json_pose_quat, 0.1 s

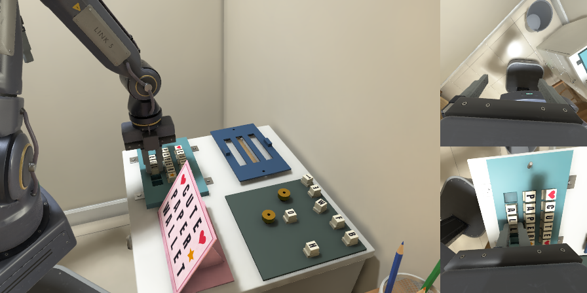R 357 -255 750, 0 0 -100, 70 -71 0, 17. L 368 168 958, 0 0 -100, 0 -100 0, 110. Base. Camera -94 -667 1226, 72 37 -58, 46 -89 -1
{"right": {"position": [0.357, -0.255, 0.750], "rotation": [0.000, 0.925, 0.381, -0.001], "gripper": 0.017}, "left": {"position": [0.368, 0.168, 0.958], "rotation": [0.000, -1.000, 0.000, 0.001], "gripper": 0.110}, "base": [0.000, 0.000, 0.000]}

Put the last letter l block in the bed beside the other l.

{"right": {"rotation": [0.000, 0.925, 0.381, -0.002], "gripper": 0.032}, "left": {"rotation": [0.000, -1.000, 0.000, 0.000]}}
